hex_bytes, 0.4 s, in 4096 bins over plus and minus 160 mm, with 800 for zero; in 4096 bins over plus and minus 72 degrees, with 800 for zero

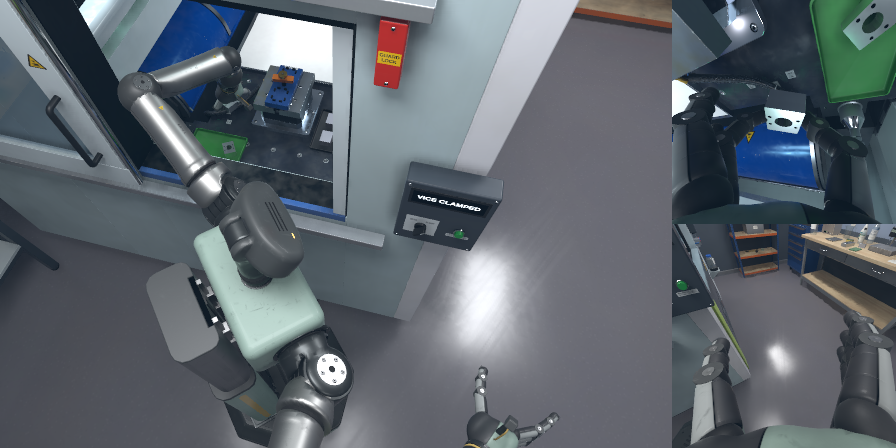R 365 984 119, 65 35 67, 74 -9 -67, 126, tips 0 -75 145, 23 74 147, 0 74 147, -23 74 147. L -370 1205 1115, -24 90 37, -68 12 -73, 33, tips 0 27 144, 23 -78 145, 0 -24 146, -23 -82 143. Base. Camera 1349, 0 88 47, 100 0 0

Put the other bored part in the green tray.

7FF8007FC800800800000800800800800800800800800800800800800905BE0A267237CD632DB580080080080080080080080080080084381B800800800
